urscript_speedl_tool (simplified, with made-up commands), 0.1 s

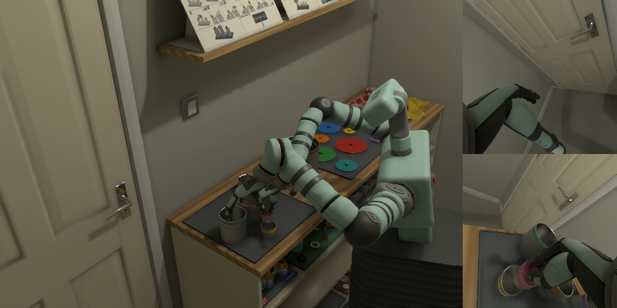R 65 1046 1375, 0 100 1, -100 0 9, 7, tips 13 27 104, 21 45 106, 5 48 105. L -9 803 1055, 0 100 0, 95 0 31, 81, tips 13 10 103, 18 -89 104, 3 -90 105. Base. Camera 1168, -3 50 86, 100 6 0

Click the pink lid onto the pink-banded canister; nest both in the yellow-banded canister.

right: speedl(in_tool([0.018, -0.018, 0.034, 0.00, 0.00, 0.00]), a=5)
right: rq_move(255)
right: set_thumb([0.000, 0.000, 0.000])
right: set_index([0.000, 0.000, 0.000])
right: set_middle([0.000, 0.000, 0.000])
left: speedl(in_tool([0.003, -0.002, 0.001, 0.00, 0.00, 0.00]), a=5)
left: rq_move(0)
left: set_thumb([0.000, 0.000, 0.000])
left: set_index([0.000, 0.000, 0.000])
left: set_middle([0.000, 0.000, 0.000])
set_base([0.000, 0.000, 0.00])
